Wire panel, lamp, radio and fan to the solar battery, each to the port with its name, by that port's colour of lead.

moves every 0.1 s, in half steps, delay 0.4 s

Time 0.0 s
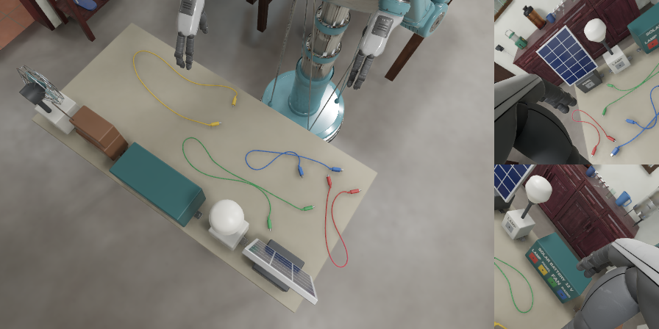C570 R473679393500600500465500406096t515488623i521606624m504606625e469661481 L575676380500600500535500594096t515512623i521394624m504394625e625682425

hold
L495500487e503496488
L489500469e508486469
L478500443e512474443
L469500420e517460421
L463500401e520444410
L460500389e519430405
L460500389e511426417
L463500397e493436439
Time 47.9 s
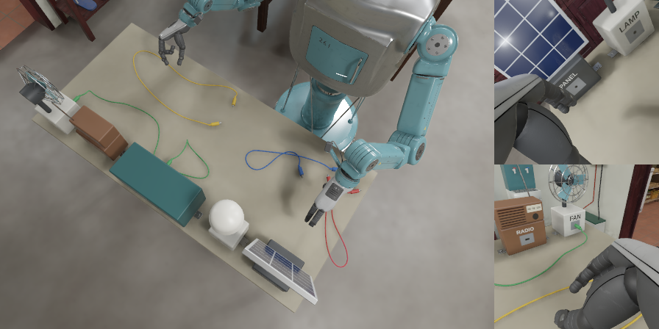C570 R445745430502577436400500497015t515525624i515567626m507544574e505749510 L561747308500600500556500583096t515512623i521394624m504394625e629740352

R604516431494466497500
R604516433494466497500
R602516433496466498500
R602516431496466496500
R602516431496466496500
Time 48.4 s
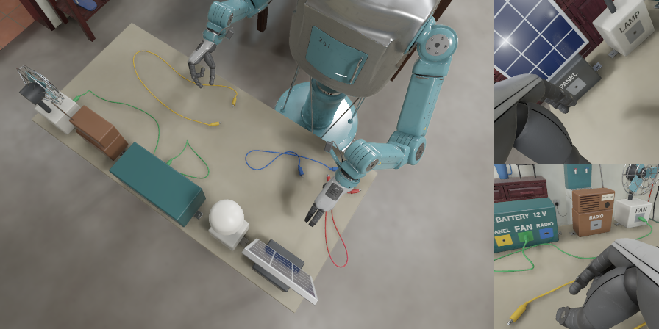C570 R477750409525573437407500463012t515528624i515566626m507544574e512754507 L561746308500600500556500583096t515512623i521394624m504394625e629740352

R604518431494466495500
R604518431494466495500
R602516431496468496500
R602516431496468498500
R605518429496466496500
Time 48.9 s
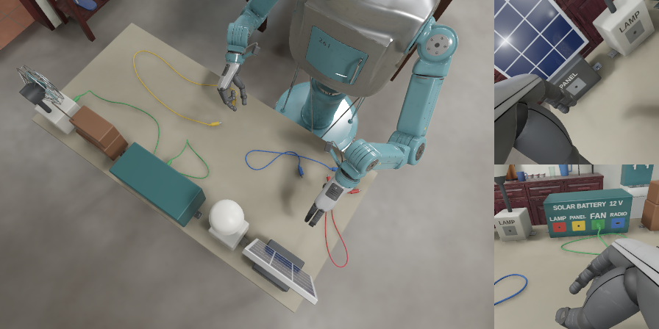C570 R502754393544571444421500439012t515527625i515566626m507544575e513758498 L561747308500600500556500583096t515512623i521394624m504394625e629740352

R603518429496466496500
R603516429496466496500
R605516429498466496500e491494420
R605516429498468496500e465480418
R600516431499468494500e450468410
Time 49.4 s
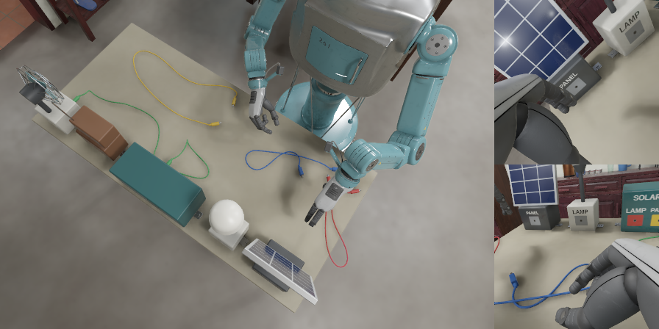C570 R531758375561567458443500418012t515527625i515566626m507544575e516762481 L561746308500600500556500583096t515512623i521394624m504394625e629740352

R594518434499470494500e460464409
R585516439498472496500e490468412
R568512451498478496500e512478431
R548508463500486498500
R525506479500492498500
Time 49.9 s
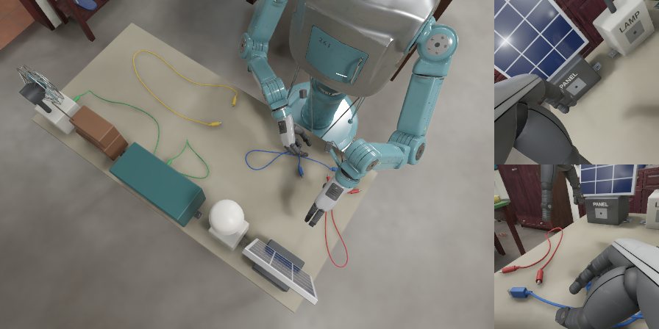C570 R562763355575563480474500403012t515527625i515566626m507544575e510757454 L561747308500600500556500583096t515512623i521394624m504394625e629740352

R509502491
hold
hold
hold
hold
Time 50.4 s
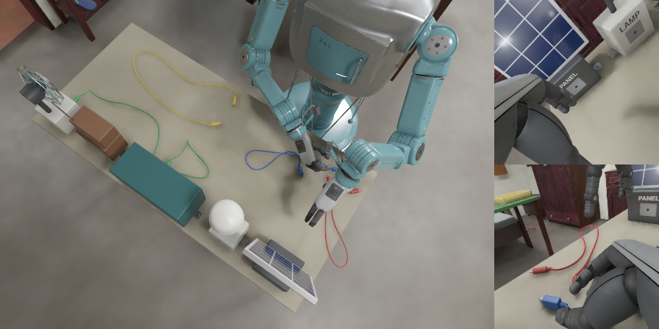C570 R574765348578562490487500401012t515527625i515566626m507544575e513754443 L561747307500600500556500583096t515512623i521394624m504394625e629740352

hold
R498500500
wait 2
R513506495
R525514491
R532520487
R530522487t500504500i500496500
R523522491t500506500i501494500
R515520496t500506500i501494500
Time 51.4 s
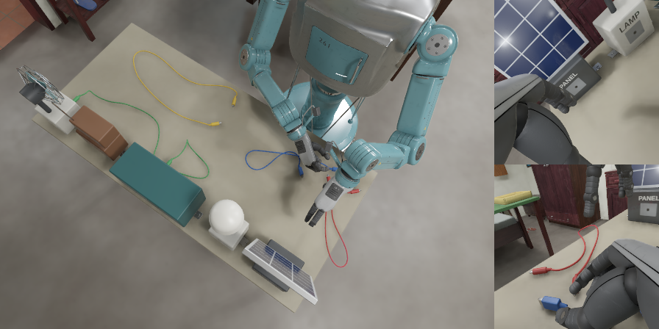C570 R575765347578562489486500401012t515527625i515566626m507544575e515754442 L561746308500600500556500583096t515512623i521394624m504394625e629740352

R506512499t500505500i501494500
Rt500505500i501494500
Rt499505500i500494500
Rt500502499i500497499
Rt500506498i501493497m500500499
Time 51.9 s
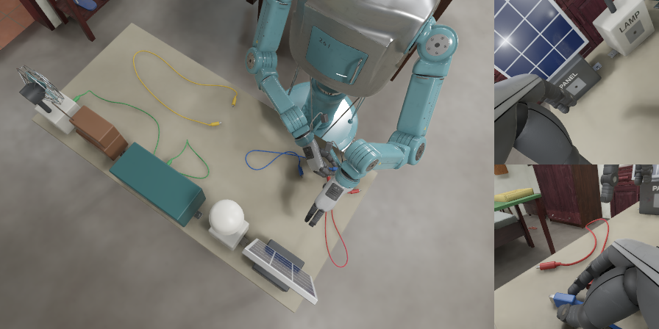C570 R581771345578562489486500401004t515533625i516560626m507544575e519755440 L561747308500600500556500583096t515512623i521394624m504394625e629740352

R500500500t501510496i502490495m500500497
R500490500t501512496i502489496
R500476500t501512496i502489496m500500497
R500464498m500500497
R500458498m500500497
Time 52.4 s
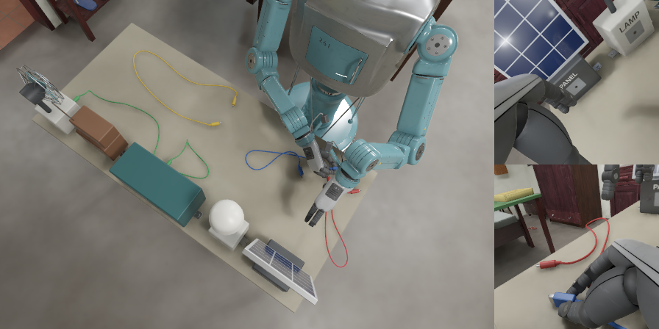C570 R581771345578562489486500401001t515535625i516557626m507544574e519755440 L561747308500600500556500583096t515512623i521394624m504394625e629740352

R500464500m500500497
R500472502
R500484500m500500497
hold
Rm500500497
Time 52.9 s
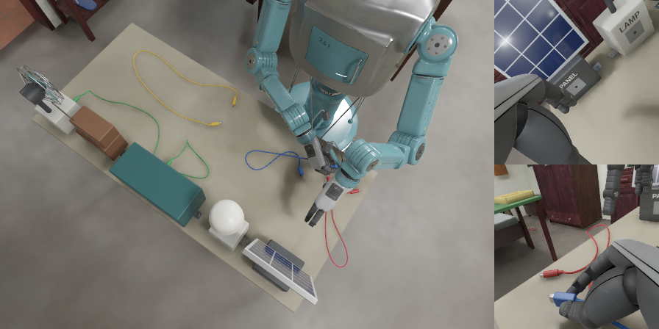C570 R581764344578562489486500401000t515536624i517557625m507544569e519754439 L561746308500600500556500583096t515512623i521394624m504394625e629740352

hold
R498500502500502500500m500500497
R481500504504508498500
R461500506512516497500
R436500511519524494500e477504522
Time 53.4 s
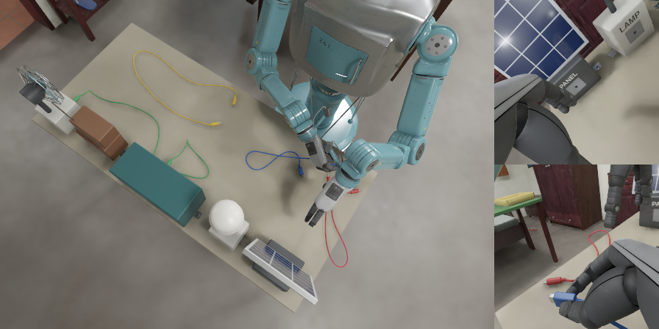C570 R581761344578562489486500401000t515536624i517557625m507544565e519753438 L561747308500600500556500583096t515512623i521394624m504394625e629740352

R414500514525534491500e455498525
R397500519530540487500e437490527
R389498518530544485500e427482526
R385498519530544481500e438484529
R385498519531544479500e458492532
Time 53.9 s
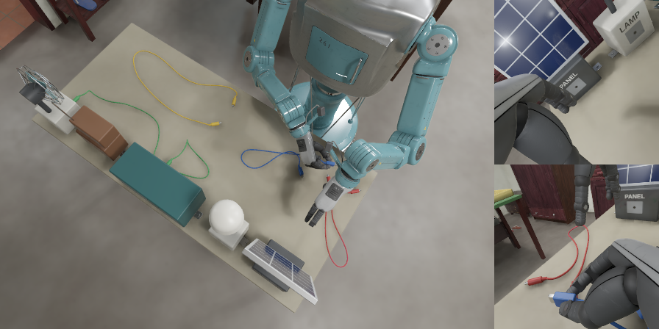C570 R571760346578560484473511404000t515536624i517557625m507544563e516754441 L561746307500600500556500583096t515512623i521394624m504394625e629740352

R387500519529544477500t502512496i501488496m500501500e470496531
R387500519527546475500
R385500519525546473500
R385502521523544470500
R385502521519544470500t502512496i502487495
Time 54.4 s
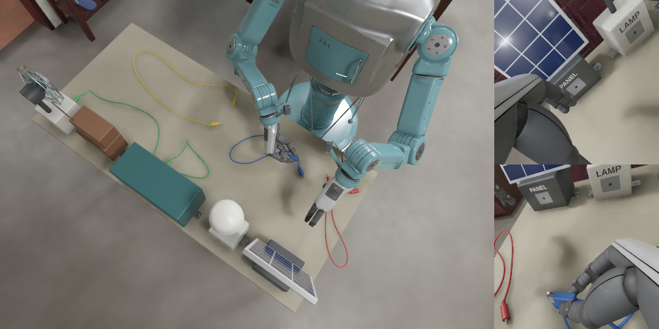C570 R541760351578554468443542429000t515536624i517557625m507544563e501751449 L561746308500600500556500583096t515512623i521394624m504394625e629740352

R385502521518544468500
R383502521516544468500
R383504521514544467500
R385504521510544467500e478488518
R385504519508542467500
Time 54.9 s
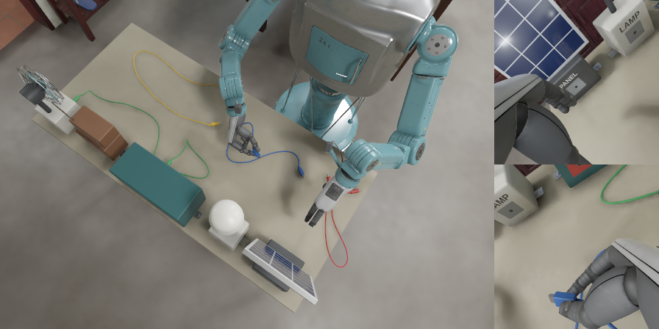C570 R507759356572540444438573471000t516536624i516557625m507545563e494750458 L561747308500600500556500583096t515512623i521394624m504394625e629740352

R385504519506542466500
R385504521504544466500
R385504521500544466500
R387504519498544468500
R390506516496544467500
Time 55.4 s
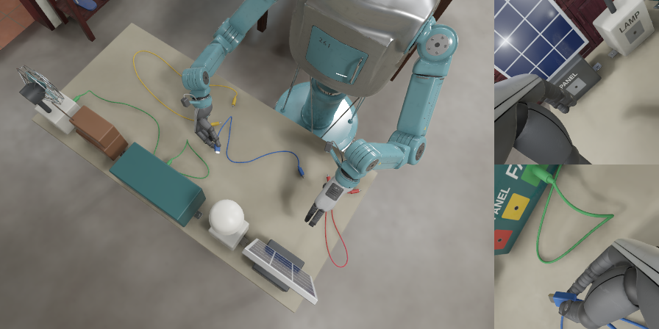C570 R478760360558527423456590498000t516536624i516557625m507545563e490748462 L561746308500600500556500583096t515512623i521394624m504394625e629740352

R394508510495542469500
R410514494495538473500
R430520476494534479500
R453520467496524485500
R473516469497516492500
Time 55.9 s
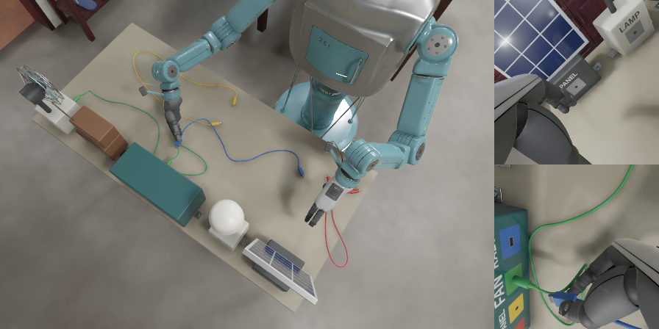C570 R447761365529511405488599508000t516536624i516557625m507545563e486744462 L561746308500600500556500583096t515512623i521394624m504394625e629740352

R488508483
R497502494
R500500498
hold
Rt501513496i503486495
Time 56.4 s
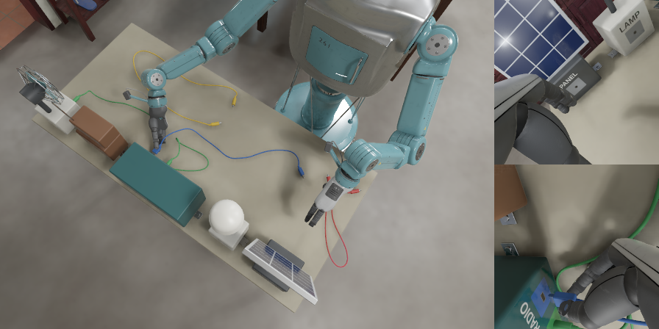C570 R432765359508504400505600504000t516536624i516557625m507545563e484739452 L561747307500600500556500583096t515512623i521394624m504394625e629740352

R498500496500502504500t501515495i503485494
R497500492499502508500i503484494
R499500492
R497498494
R496498496502500498500t502515495
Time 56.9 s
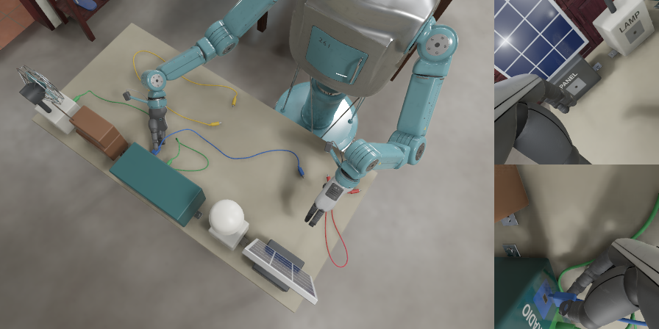C570 R431765359508504400504600504000t516536624i517557625m507545563e484739451 L561746308500600500556500583096t515512623i521394624m504394625e629740352

R494496495504500498500
R495496493504502498500
R495494493504502496500
R495494491504500496500
R493494491504500496500
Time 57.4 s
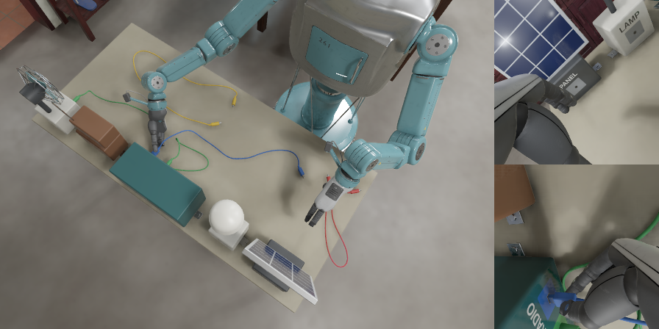C570 R431765357507505400502600505000t515536624i518557626m507545563e484738450 L561746308500600500556500583096t515512623i521394624m504394625e629740352

Rt505514495
R497496492
hold
hold
R497494492
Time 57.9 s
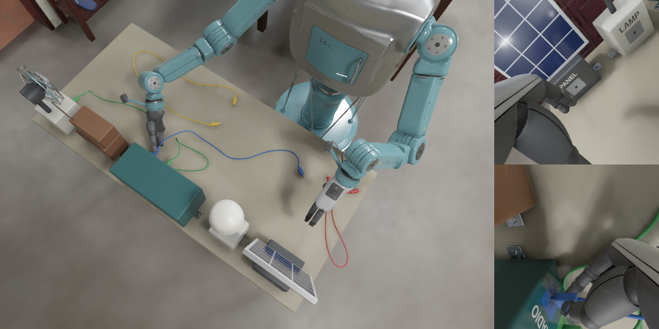C570 R430764357507509401505599510000t513537624i517557626m507545563e482735448 L561746308500600500556500583096t515512623i521394624m504394625e629740352

R497492490502500498500
R495492487504500498500
R495492487504502498500t506513496
R494492485502502496500
R492492483502500496500
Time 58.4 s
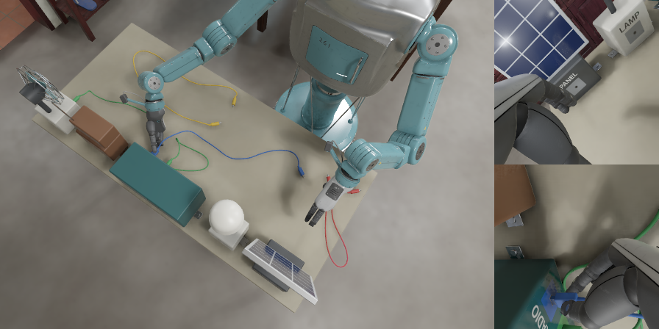C570 R430764357507510401505599510000t514537624i517557626m507545563e482735448 L561746308500600500556500583096t515512623i521394624m504394625e629740352

R490492481504500496500t503513495
R490492479
R491490477502502500500
R493492477500502500500
R494492479
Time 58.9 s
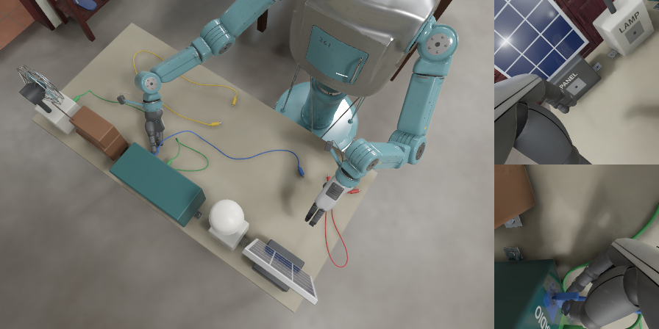C570 R430764356508515402509598516000t513539623i517558626m507545563e480730445 L561746308500600500556500583096t515512623i521394624m504394625e629740352

R496492479
hold
hold
hold
R498490480
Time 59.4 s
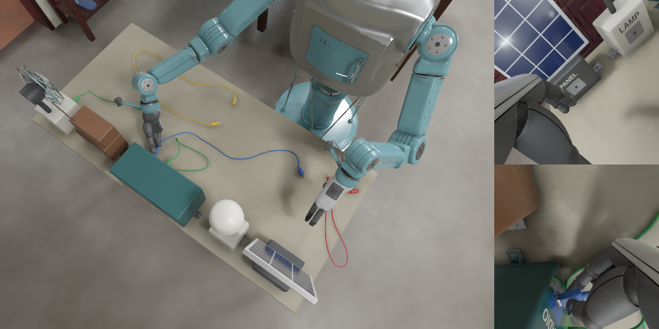C570 R428764355508517402510598518000t511542621i517561627m507545563e480728443 L561746308500600500556500583096t515512623i521394624m504394625e629740352

R500486478
R501486476
R499488476
R495488473
R495490475
R495492477
hold
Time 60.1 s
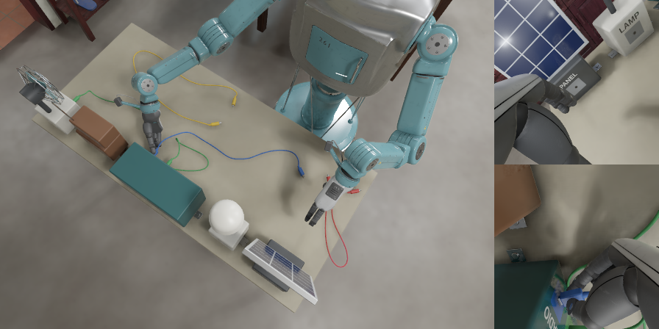C570 R429764355507518402510598518000t511543621i517561627m507545563e480727442 L561746308500600500556500583096t515512623i521394624m504394625e629740352

hold
hold
R501492488
R507492495
R508492497
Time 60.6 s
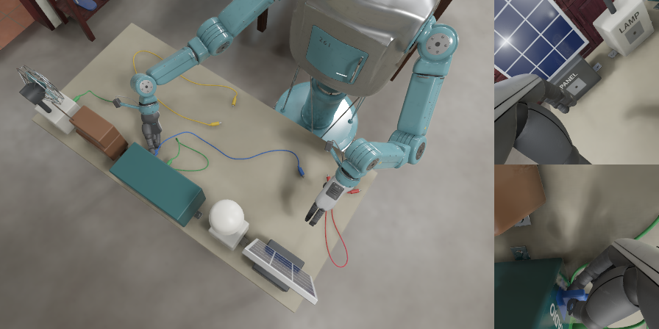C570 R428763353508518402510598518000t510543621i517561627m507545563e479725440 L561746308500600500556500583096t515512623i521394624m504394625e629740352

R508494499
hold
Rt502510497
hold
hold
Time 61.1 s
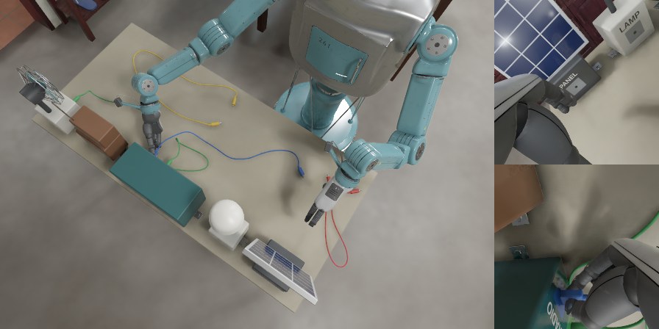C570 R429763354507517402510598518000t512542622i517561627m507545563e480728443 L561747308500600500556500583096t515512623i521394624m504394625e629740352

R506494499
R508494501
hold
hold
Rt501508497i500485495
